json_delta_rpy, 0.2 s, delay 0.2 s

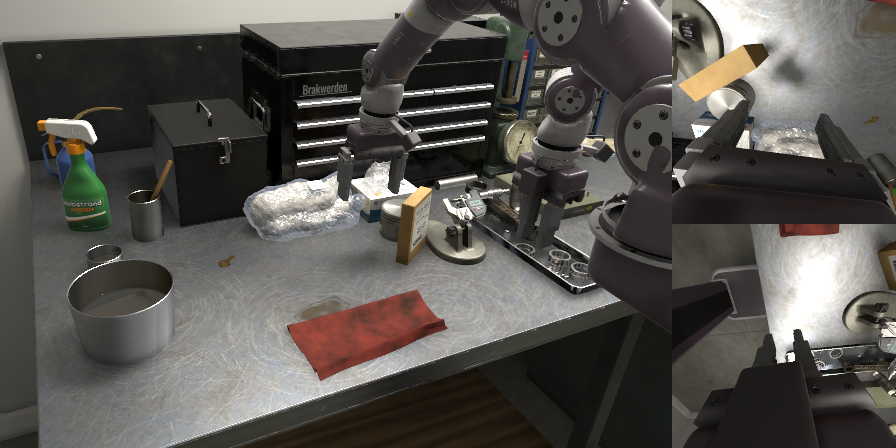R 321 67 1052, 0 1 -100, 100 9 0, 28. L 592 216 1036, 6 2 -100, 3 100 2, 94. Camera -241 704 1483, 78 -40 -48, -43 -90 4

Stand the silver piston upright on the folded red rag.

{"left": {"position": {"x": 11.6, "y": -30.5, "z": -12.1}, "rotation": {"roll": -0.2, "pitch": -0.4, "yaw": 8.1}}}
